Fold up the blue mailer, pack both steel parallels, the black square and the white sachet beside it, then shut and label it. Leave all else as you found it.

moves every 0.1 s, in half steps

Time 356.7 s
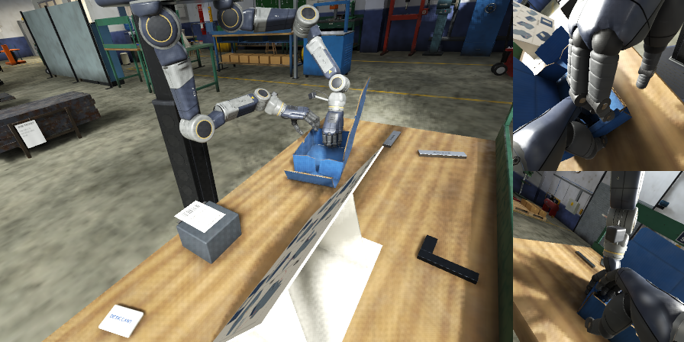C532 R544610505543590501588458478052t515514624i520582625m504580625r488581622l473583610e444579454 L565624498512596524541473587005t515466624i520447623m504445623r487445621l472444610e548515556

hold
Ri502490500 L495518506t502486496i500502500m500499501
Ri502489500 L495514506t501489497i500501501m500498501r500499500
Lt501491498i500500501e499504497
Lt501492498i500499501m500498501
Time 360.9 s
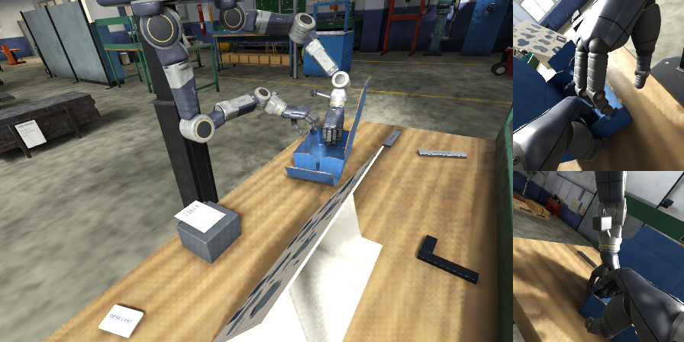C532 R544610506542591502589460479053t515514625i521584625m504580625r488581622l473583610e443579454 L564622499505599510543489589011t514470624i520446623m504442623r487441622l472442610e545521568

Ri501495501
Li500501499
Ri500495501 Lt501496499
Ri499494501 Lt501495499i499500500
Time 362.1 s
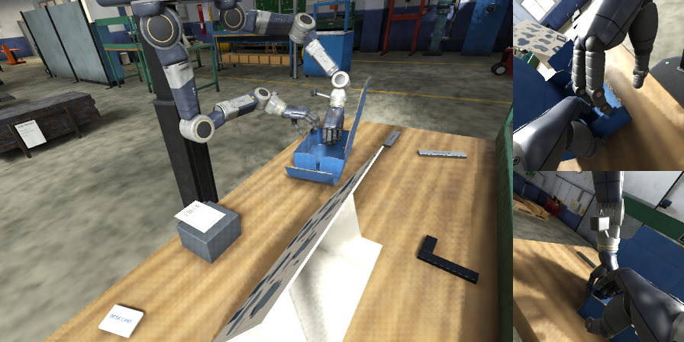C532 R544609505542591502589459479052t515514624i521581626m504580625r488581622l473583610e443579454 L564622500505599510543489590008t515466624i521443624m504444625r487445622l473445610e545521568

Li500508497m500506497r501504498
Ri500492500 Lr501505498
Li499505498
hold
hold
Ri500491500 Lr500505498
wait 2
Ri501491500 L501500498
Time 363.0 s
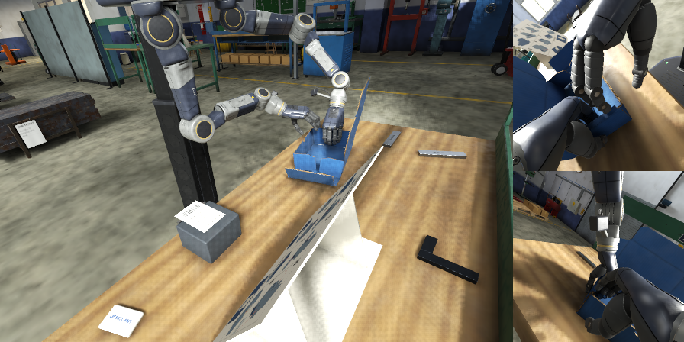C532 R544609505542591502589459478052t515514624i521581625m504580625r488581622l473583610e443579454 L564622500505599510543489590006t515466624i520444624m504444625r487445622l473445610e545521568

hold
hold
Lt503472488i500510496m501509496r501506497
Lt504466484i500513495m501511495r501507497
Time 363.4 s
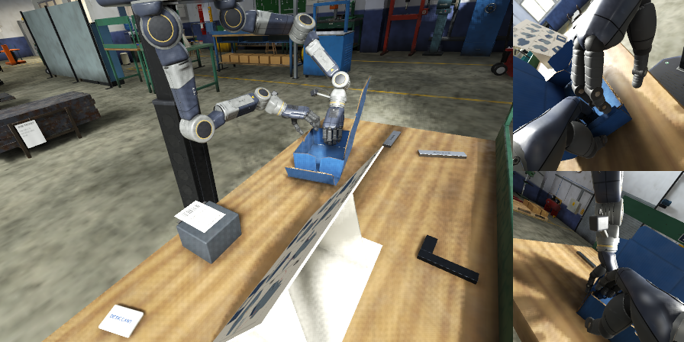C532 R544609505542591502589459478052t515514624i521581625m504580625r488581622l473583610e443579454 L565622500505599510543489590006t515465624i520445623m504445625r487445622l473445610e545521568

Ri500490500 Lt505465483i500513494l500501500
Ri500490499
hold
R496524498 Li498512495
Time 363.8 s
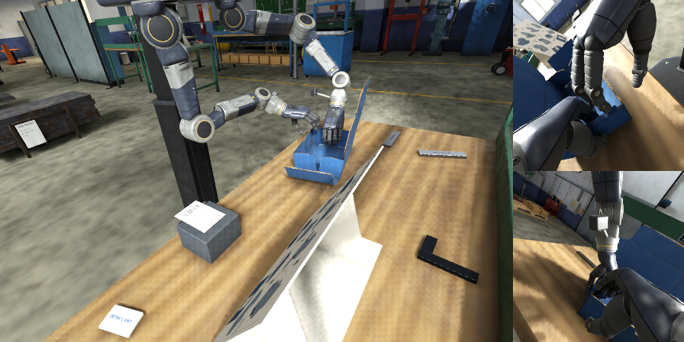C532 R545609505542591502589459478052t515514624i521581625m504580625r488581622l473583610e443579454 L565622500505599510543489590004t515464624i522446623m504446625r487446621l473445610e545521568

hold
Ri499490500
hold
hold
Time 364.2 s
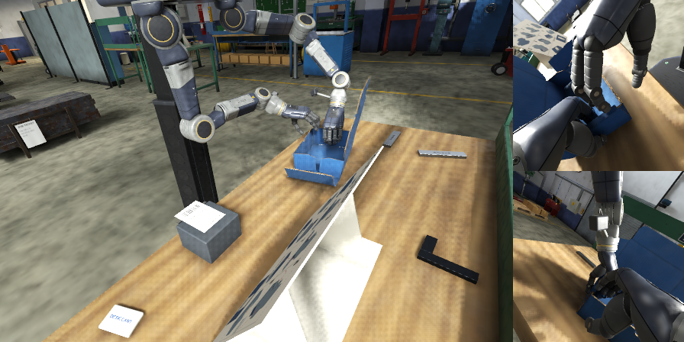C532 R545609505542591502589459478051t515514624i520581625m504580625r488581622l473583610e443579454 L565622500505599510543489590004t515464624i520446623m504445625r487446622l473446610e545521568

R496530498 L501506498505500498500
R496534498i501490500 L501510498509500495500
R496536498 L501514498510498493500
L502518501509498495500
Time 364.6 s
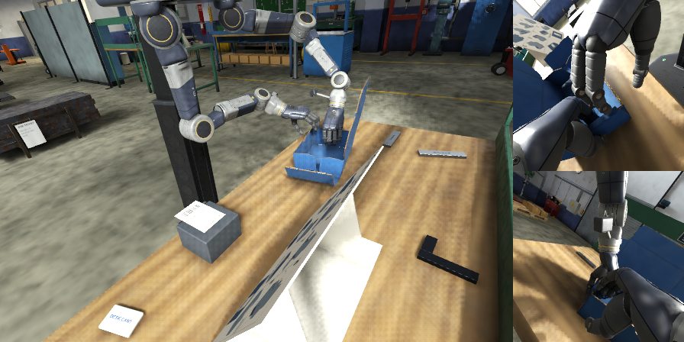C532 R544610505543590502588458478052t515514624i521582626m504580625r488581622l473583610e443579454 L565622500508599515543483589004t515464624i520446623m504446625r487446621l473446610e546520565

Ri500488499 L502518501507500499500
L504518502504500500500t505464482i500513494r501504498
Ri500487499
hold
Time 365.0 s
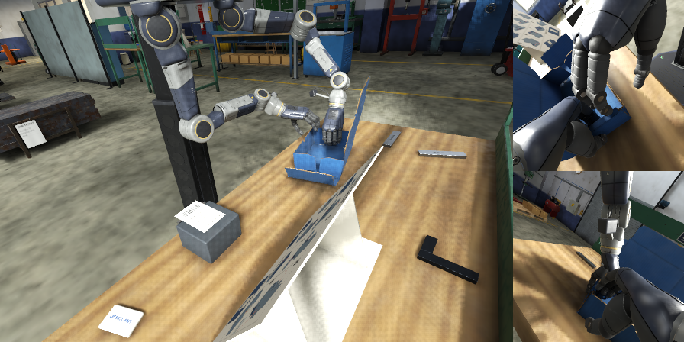C532 R544610505543590502588458478052t515514624i521582625m504580625r488581622l473583610e443579454 L565622500509598517543481588003t515465624i521446623m504446624r487446621l473446610e546519564

Ri501486499
hold
R499526497t500495500i501490500m500505500r500504500l500504500 Lt504466483i499512495m500508496r501503499
R499498502t500487500i501500502m500513500r500512500l500511498 Lt504469486i499510496m500507497
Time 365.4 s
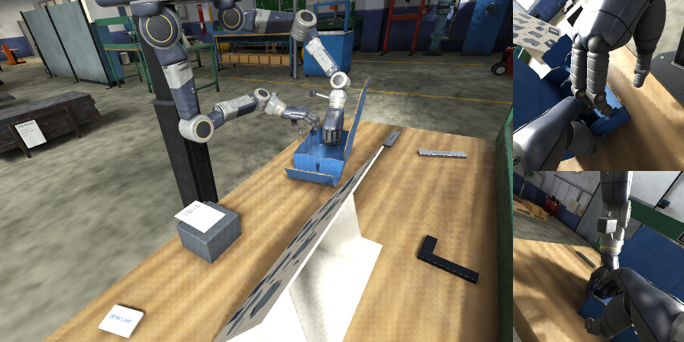C532 R544610505542591502588459478057t515511625i521583626m504583626r488584622l472586610e443579454 L565622499509598517543481588003t515465624i520446623m504446624r488446621l473446610e546519564

R497466503500500511500t500480500i501511502m500520500r500519500l500516495 Lt503471487i500509496r500502499
R490450484t500477497i500519499m500523498r500521498l500516493 Lt503473489i500508497m501506498
R477454459501500503500t501479493i499530491m500525492r500523494l500521487 Lt503474489i500507497
R472464446505500502500t501478489i499530485m500521489r500525487l499520485 Lt502475490i500507498m501505498r500501500
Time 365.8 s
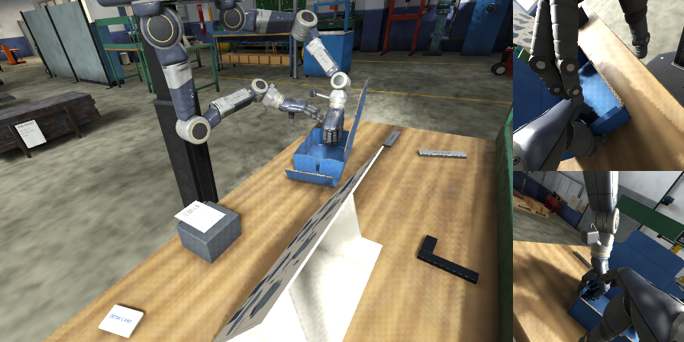C532 R540601500539592502590462478096t515483620i521609622m504613621r487612618l472610598e440579453 L565623499508598517543481588004t516465624i520446623m504446624r487446621l473446610e546518564

R475468443509500504500t500481489r500518489 Lt502476490
R483472440515500505500t498489493i500512492m500510494r500510493 Lt502476491i500506498
R490476440522500505500t500495495i500505496m500506496l499504496 Lt502477491
R494478440525500507500r500501499
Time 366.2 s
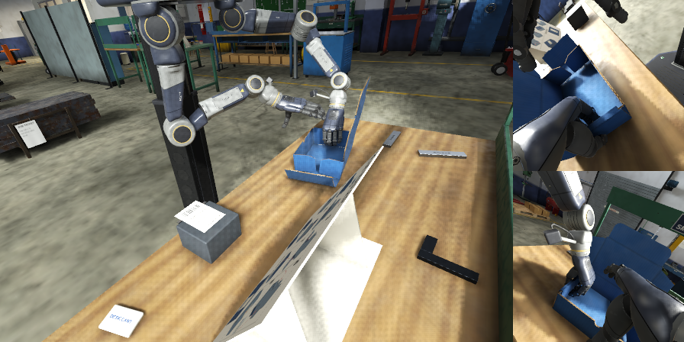C532 R537595489536592513591468474096t515468611i521625611m504625613r487626609l471620589e428579452 L565623499509598517543481588004t516465624i521446624m505446624r487446621l473446610e546519564

R496480441527500508500
R498484446528502506500
R498490451528504506500
R498494455527504508500
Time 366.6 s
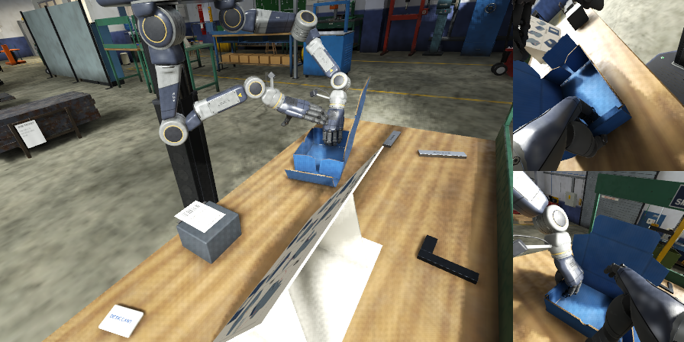C532 R536591476531589534592481466096t516467610i521626610m504627612r487627608l470622587e424579455 L565623499509598517543481588004t516465624i521446623m505446624r487446621l473446610e546519564

R499496458528506506500
R501498459528506506500
R501500459528506506500 L500514504
R501498459528506506500
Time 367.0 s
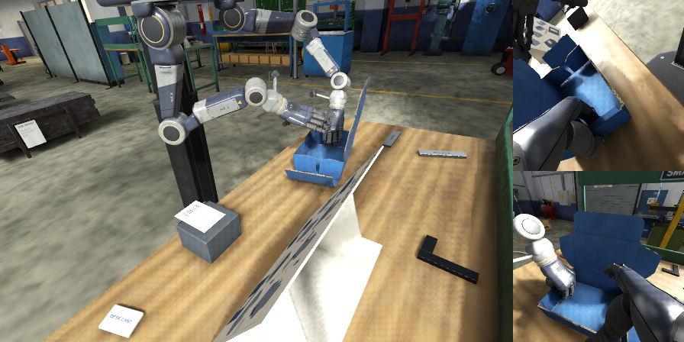C532 R536591469529582549591492460096t516467610i521626610m504627612r487627608l470622587e424579456 L565623499509598517543481588004t516465624i521446623m505446624r487446621l473446610e546519564

R500500461525504507500
R506504461522504505500
R514512465520504505500
R519526471514502502500
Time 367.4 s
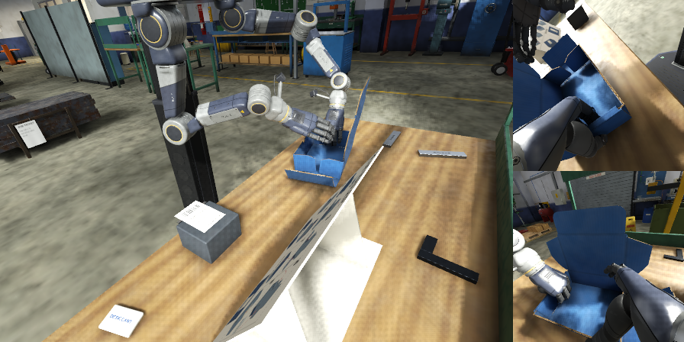C532 R539592460527573563590504457096t516467610i521626610m504627612r487627608l470622587e428579457 L565623499509598517543481588004t516465624i521446623m505446624r487446621l473446610e546519564

R521540479506502501500
R517552486502502501500
R511558494
R505550498
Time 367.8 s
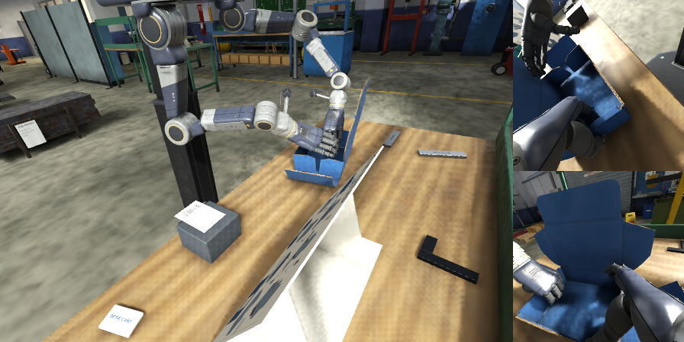C532 R542603458527572564590505457096t516467610i521626610m504627612r487627608l470622587e430579456 L565623499509598517543481588004t516465624i521446623m505446624r487446621l473446610e546519564

R498536499
R495526502
R495522502497500497500
R494520504495500491500
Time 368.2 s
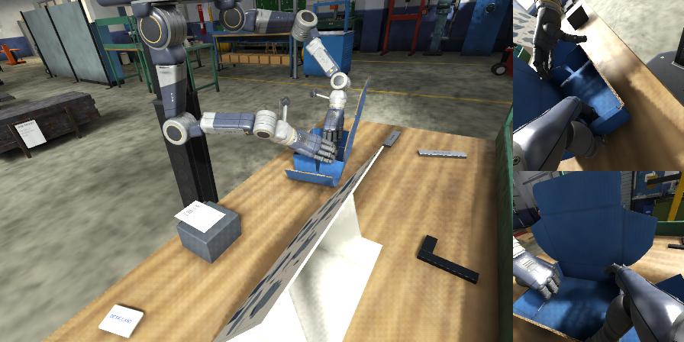C532 R541609458529572563590502457096t516467610i521626610m504627612r489627607l470622587e428579457 L565623499509598517543481588004t516465624i521446623m505446624r487446621l473446610e546519564

R491520505496500489500
R490520507495500487500
R491522505493500486500r498499501
R493520506495500487500
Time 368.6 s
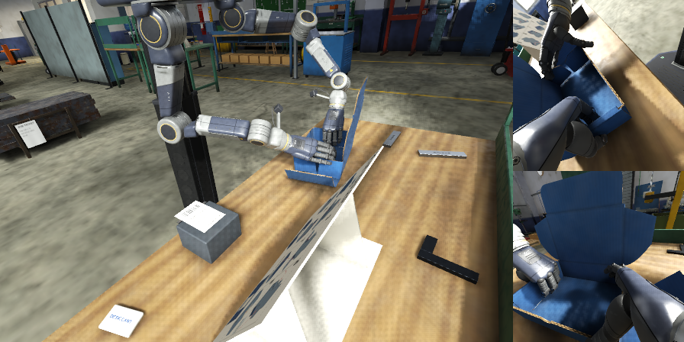C532 R540612458537571560590490457096t516466609i521626610m504627612r489628607l470622587e423579458 L565623499509598517543481588004t516465624i521446623m505446624r487446621l473446610e546519564

R494518504496500489500r497498501
R497518503497500492500t498501501r497498502
R499516502496502494500t497502502r496498502
Rt496503502
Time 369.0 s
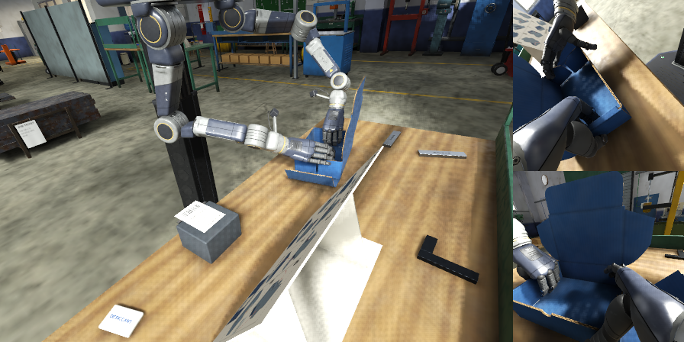C532 R540614459541571557589483457096t518466609i521626610m504627612r488628608l470623586e421578459 L565623499509598517543481588004t516465624i521446624m505446624r487446621l473446610e546519563

Rt495503502
Rt495503502l501499501
Rr496497501
Rt495503501
Rt495503501
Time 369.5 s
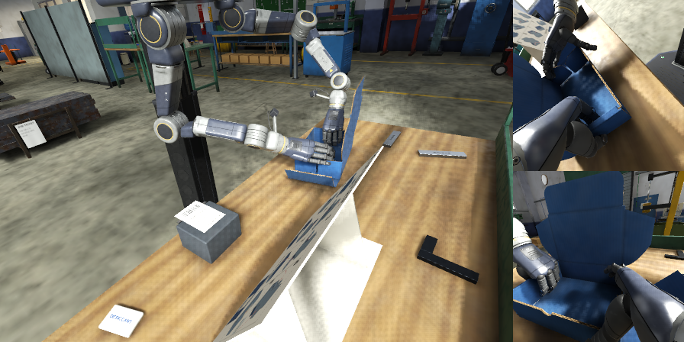C532 R540614459541572556589483457096t516467610i521626610m504627612r488626608l469623586e420578459 L565623499509598517542481588004t516465624i521446624m505446624r487446621l473446610e546519563

Rl502499501 L500512504t501483494i499504498m500504499
R499512502 L501506503499500502500t500494499i500502500m500501500r500501500
R499512502503498499500r497499502l502498502 L502498501497502503500t500501500i500499500m500499500r500499500l500499500
R499512502t496503501l502498502 L502480501489500506500t500502500i500498500m500498500r500498500l500497500
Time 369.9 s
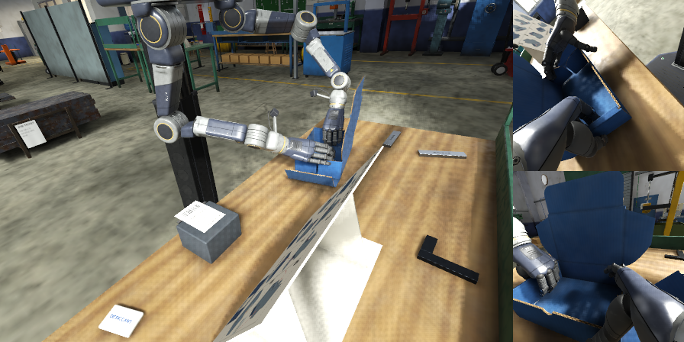C532 R540614459541572556588483457096t515467610i521626610m504627612r488626608l470623586e420578459 L565623499508598516543482588006t516466624i521445624m505445624r487445622l473445610e546519564

L502462501481498509500i500498500m500498500r500497500l500497500
Rl502498502 L501452503478500510500
Rr496498501l503498502 L501454503480500511500
L500472500488500508500i500501500
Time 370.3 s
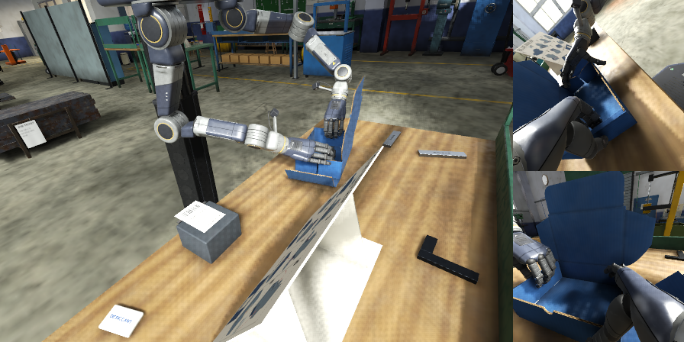C532 R540614459541572556589483457096t514468610i521626610m504627612r488627609l470622588e420578459 L565613499501600501544499590010t516468624i521443624m505443625r487442622l473442610e544520574

hold
Rt497501501l502499501
Rr495500500 L499500497
Rt498500500
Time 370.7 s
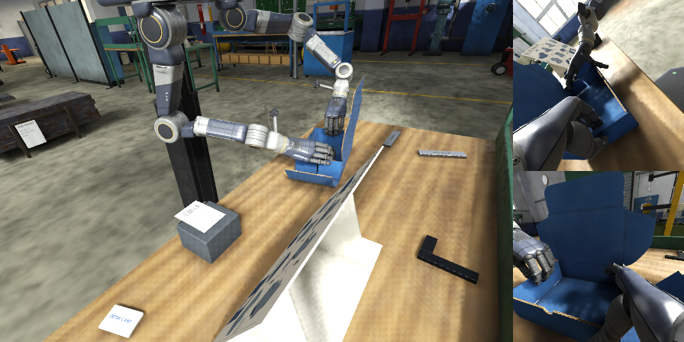C532 R540614459541572556589483457096t514469611i521626610m504627612r488626608l470622587e420578459 L565612499499600499544501590010t516468624i521444624m505443625r487442622l473442610e544520574

Lt500500499
hold
Rl503499501 L499500502498500499500t499499500i500501502m499504501r500505500l499505500
L500500504497500501500t499501501
Li500503500m500504500r500505500
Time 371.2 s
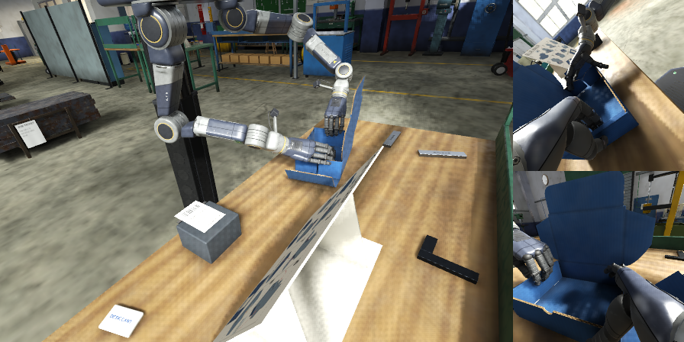C532 R540614459541572556589483457096t515468610i521626610m504627612r488627608l470622587e420578459 L565612499499600498544502590009t515468624i521444626m504445626r487445622l472446610e543521575

Rt498500500 L501500503t500498500m500501499r500501499
L503500503500500500500t501484495i499508496m501504497r501503499l501502499
Rr495499500 Lt503471489i499514494m501508496r501505498l501503499
L501500503t505465483i499519491m501511495r501506498
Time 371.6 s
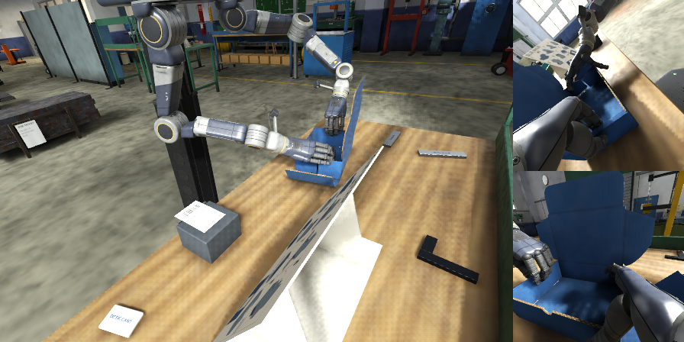C532 R540614459541572556589483457096t515467610i521626610m504627612r488627608l470622587e420578459 L565612499499600497544503590004t515465624i521446625m504446625r487446622l472447610e543521575

Rr494499500 Lr501506497
Rr494499501l503499501 Lt504466483i499520491m500511495l501504499
Rt497501500
hold
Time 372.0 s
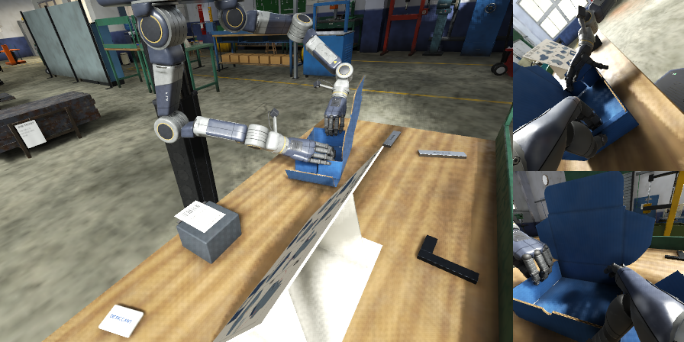C532 R540614459541572556589483457096t515467610i521626610m504627612r488627608l470622587e420578459 L565612500499600497545503589003t515465624i521447625m504447625r488447621l472448610e543521575

Li498519491
hold
L501506503505498498500
L501514503512496492500
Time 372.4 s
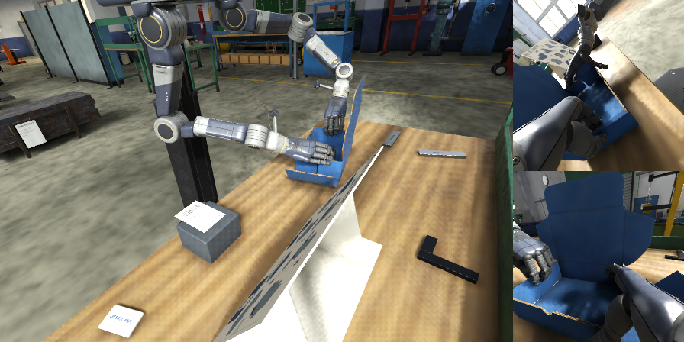C532 R540614459541572556589483457096t515467610i521626610m504627612r487627608l470622587e420578459 L565612499499600499545502590003t516465624i522447625m504447625r488447621l472448610e543520574

Rr495499501 L499524502518496489500
L499532502523498488500
Rt496501500 L500534504519500493500t504464482r501503499
L501534507510500498500
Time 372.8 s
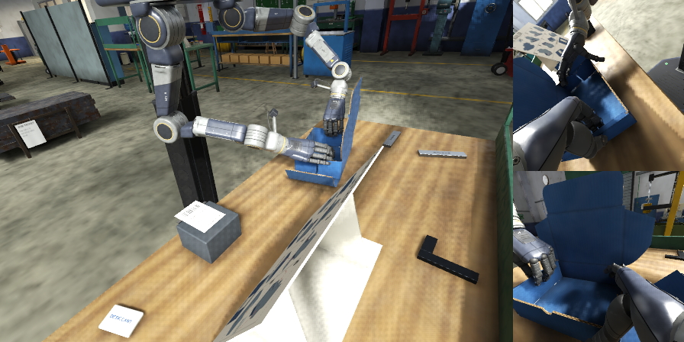C532 R539614459541572557589483457096t515467609i521626610m504627612r487627608l470622587e421578459 L565613499507599512543487589003t515467624i521448625m504448624r488448621l472450609e546514569

L503532508
hold
hold
R502512501 L503536508
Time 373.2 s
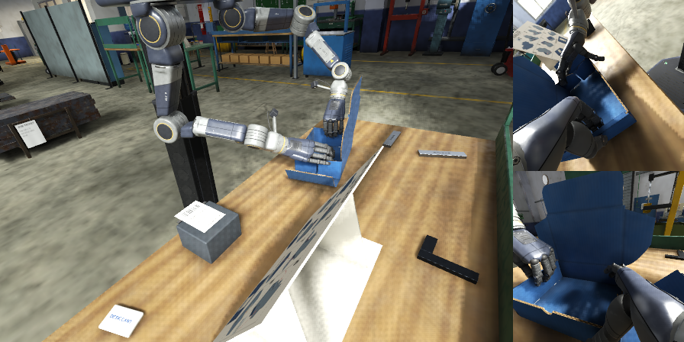C532 R540614459541572556589483457096t515467609i521626610m504627612r487627608l470622587e421578459 L565614499507599512543486589003t515467624i521448625m504448624r488448621l472450609e546514568

R502514501t496501500 L503542508504500500500
L501544507
Rr496499501 L501544507
Rt496501501l504498502 L503544508
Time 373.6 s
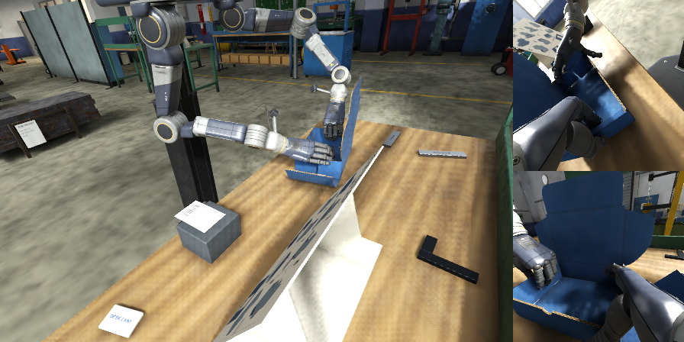C532 R540614459541572556589483457096t515466609i521626610m504627612r487627608l470622587e421578459 L565618499507599513543485589003t515467624i521448625m504448624r488448621l473450609e546517567

L504542506
L502542505504500500500
L502542505
L501536507
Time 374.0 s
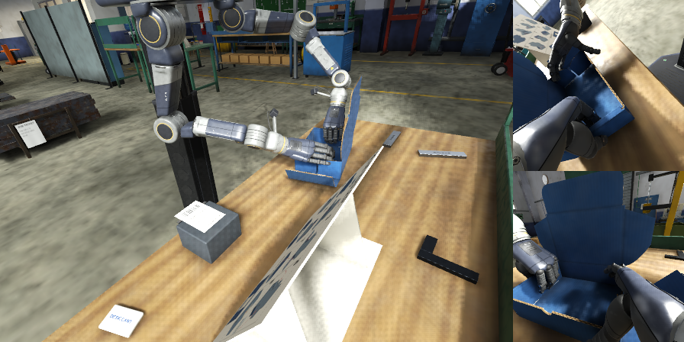C532 R540614459541572556589483457096t514466609i521626610m504627612r487627608l470622587e421578459 L565621499507599514543484589003t515467624i521449625m504448624r488448621l473450609e546519565

Rt497501500
hold
Rt497501500
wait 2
Rr496499500 L501514507499500502500t502480493i499509496m500504498r500501499
L501500507494500504500t499500500i500501500m500501500r500501500
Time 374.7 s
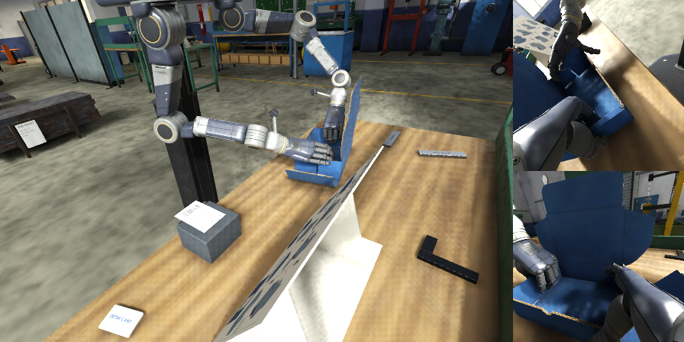C532 R540614459541572556589483457096t515466609i521626610m504627612r488626608l470622587e421578459 L565621499507599512543486589004t515467624i522448625m504448624r488448621l472450609e546519566

Rt496502501r496500500l504499501 L503478508489500506500t500502500i500499500m500499500r500499500l500499500
L504454511485500509500t500502500i500498500m500498500r500497500l499498500
L507440510482500510500t500503499i500497499m500497499r500496500l500497500
L508440512483500508500t500506500i500490500m500491500r500489501l500487500
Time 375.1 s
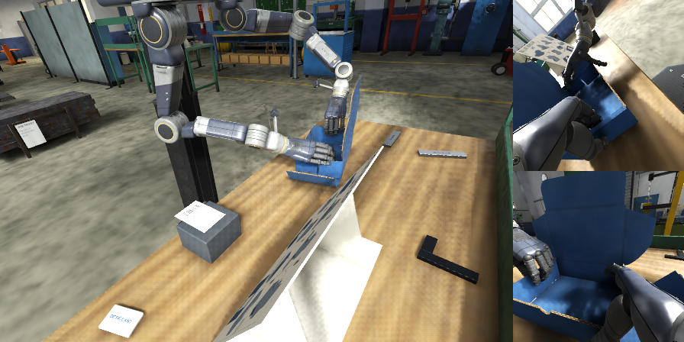C532 R540614458541572556589483457096t515466609i521626610m504627612r488627608l470622587e420578459 L566611500501600501544499590012t515470624i522443625m504443624r488444621l472446609e544518573

L511448520483498508500i500487499m500489499r500488500l501480500
Rt496502501 L511458525483498508500i499488499m501487500l501485499
Rr495500500 L506476516489500506500t500501500i499495500m500494501l501494499
Li499500501m500499501
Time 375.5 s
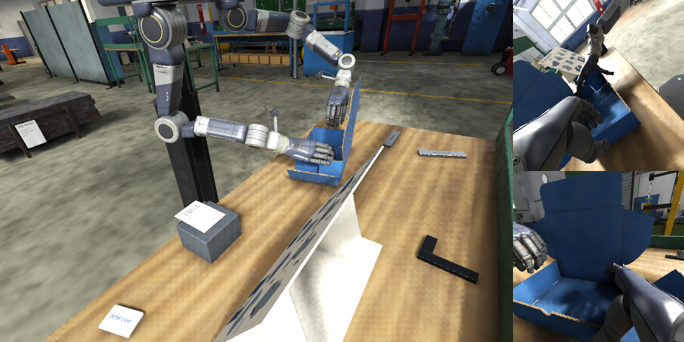C532 R540614459541572556589483457096t515467610i521626610m504627612r488627608l470622587e421578459 L567603504496599491543510590029t515474624i521430625m504431625r488433621l473429609e541518581

Lt500499500i500502501r499499500
Rl504498501 Ll500501501
Rr495499501 Li500501500m500501500
hold
Rl504499500
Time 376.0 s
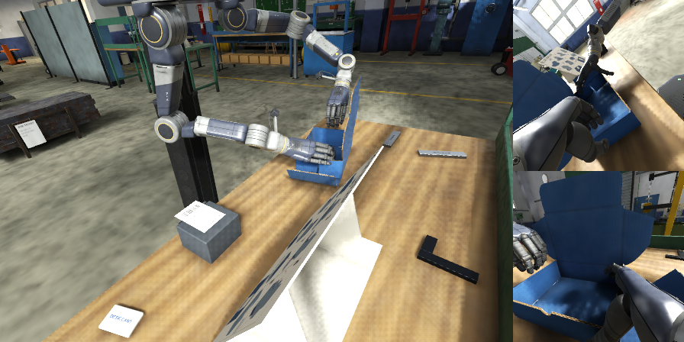C532 R540614459541572556589483457096t515467610i521626610m504627612r487627608l470622586e421578459 L567604504496599491543510590026t515474624i521432625m504433625r487432621l473430610e541518581

Rl503500500 L499502497
Rt495502500l503500500
hold
Rr496498501l504499502
hold
Rt498501501r498495503l503498503
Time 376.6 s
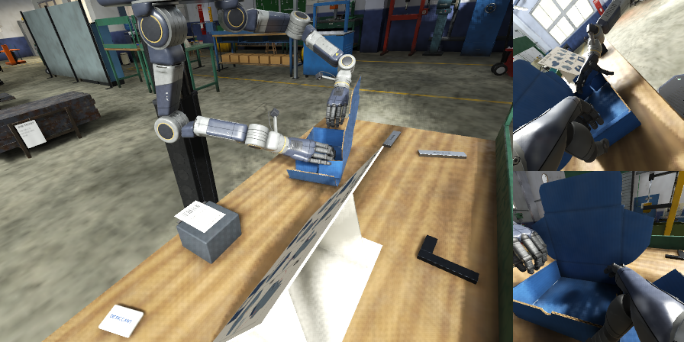C532 R540614459541572556589483457096t515467609i521626610m504627612r487627608l470623586e420578459 L567604504496599491543510590026t515474624i521432625m504433625r487432621l473430610e542518581

Rt500504503i500498501m500498501r500494505l502494506 L497500501500498500500
Rt500505503r500495504l502495505 L497502503500496500500
Rl501497503 L496508505500496500500
L497516503
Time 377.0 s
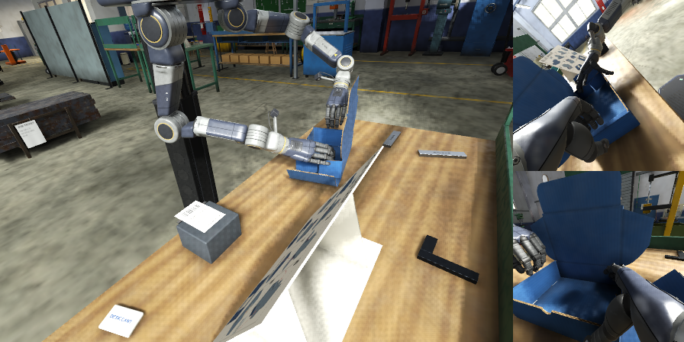C532 R540614459541572556589483457096t517469611i521624611m504625612r490623611l471618591e420578459 L567605504496599491541510591026t515474624i521432625m504433625r487432621l473430610e541519582

L498520499
L499520497
L500518500
L501516503m500498502
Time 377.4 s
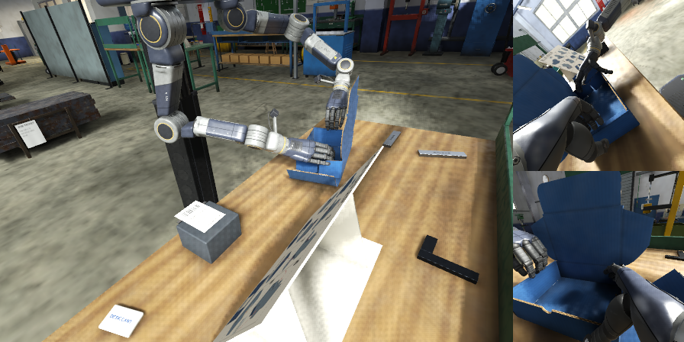C532 R540614459541572556589482457096t518470611i521624611m504625612r490623611l471618591e421578459 L567607504496599489541511590025t515474624i521432625m504435623r487432621l473430610e541521581

Lm500497503
Lm500496504
hold
Li500501500m499496505
Lm499495505
R499500502
R502478501t497498499i500502499m500502499r497503498l500501499 L501520503m499494505
